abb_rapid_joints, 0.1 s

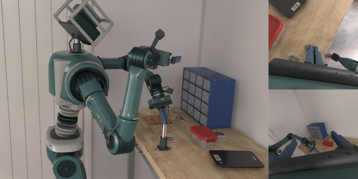R joints 24 56 52 117 -62 88 2, 319 -362 1401, 67 74 -7, 73 -67 -15, 110. L joints 89 15 -97 98 -101 56 12, 447 -94 1031, 19 -43 -89, -96 -28 -7, 4. Torso joints 486. Base. Camera -115 -1514 1576, 26 93 -25, 96 -26 3
T_ROB_R: MoveAbsJ [24.5,56.0,51.8,117.4,-62.4,88.4,2.0], vmax, fine, tool0;
T_ROB_R: g_MoveTo 110.0;
T_ROB_L: MoveAbsJ [89.2,14.5,-97.3,97.9,-101.3,56.4,12.2], vmax, fine, tool0;
T_ROB_L: g_MoveTo 4.3;
Set_torso [485.9];
Set_base [0.0,0.0,0.0];

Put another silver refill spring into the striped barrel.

T_ROB_L: g_MoveTo 20.3;
Set_base [-0.1,0.2,0.0];
